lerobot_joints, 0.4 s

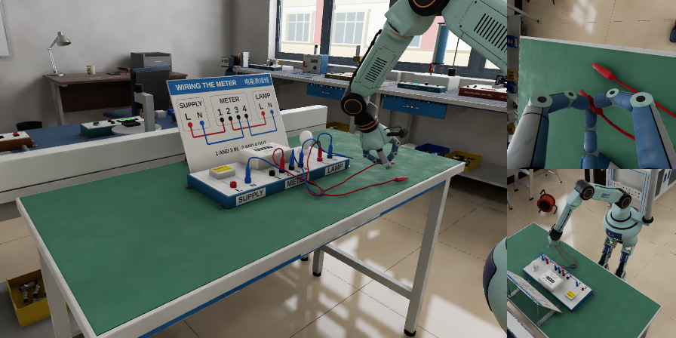R joints 24 46 91 -44 49 -51, 410 -351 47, -28 -50 -82, 40 71 -57, 10, tips 0 -12 130, 12 5 132, -13 6 132. Torso joints 272. Base. Camera 27 742 423, 61 -71 -35, -76 -65 2
{"j1.pos": 23.8, "j2.pos": 45.7, "j3.pos": 91.2, "j4.pos": -44.0, "j5.pos": 48.9, "j6.pos": -51.0, "grip.pos": 7, "thumb_x.pos": 0.0, "thumb_y.pos": -11.8, "thumb_z.pos": 130.3, "index_x.pos": 12.1, "index_y.pos": 5.2, "index_z.pos": 132.0, "middle_x.pos": -13.0, "middle_y.pos": 5.9, "middle_z.pos": 132.0, "t1.pos": 272.0, "forward.pos": 0.0, "left.pos": 0.0, "turn_left.pos": 0.0}

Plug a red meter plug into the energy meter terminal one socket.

{"j1.pos": 24.0, "j2.pos": 42.4, "j3.pos": 91.7, "j4.pos": -42.3, "j5.pos": 51.0, "j6.pos": -53.6, "grip.pos": 0, "thumb_x.pos": 0.0, "thumb_y.pos": -10.7, "thumb_z.pos": 129.9, "index_x.pos": 4.7, "index_y.pos": 3.0, "index_z.pos": 127.5, "middle_x.pos": -5.1, "middle_y.pos": 3.9, "middle_z.pos": 127.1, "t1.pos": 272.0, "forward.pos": 0.0, "left.pos": 0.0, "turn_left.pos": 0.0}
